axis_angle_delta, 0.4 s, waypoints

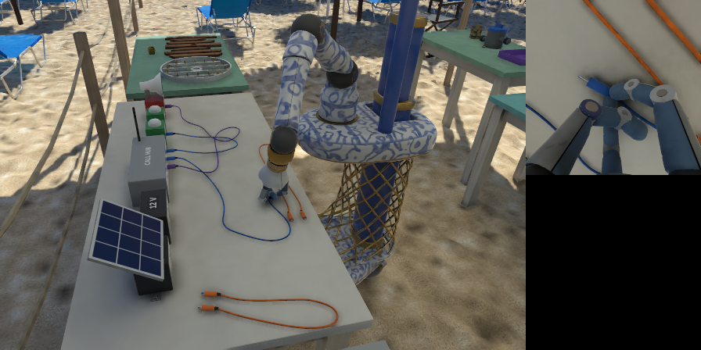R 407 310 6, 9 -29 -95, -26 92 -30, 13, tips 0 29 102, 8 0 137, -7 0 137. Base. Camera 656 1270 735, -20 -82 -54, -97 23 1

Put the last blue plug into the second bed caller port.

position: 1.2 -3.2 3.7; rotation: -0.02 0.01 1.00 3.5; gripper: 1.3; thumb: 0.0 -0.1 -0.1; index: -1.5 -0.1 -0.9; middle: 1.5 -0.2 -0.9
base: 0.0 0.0 0.0
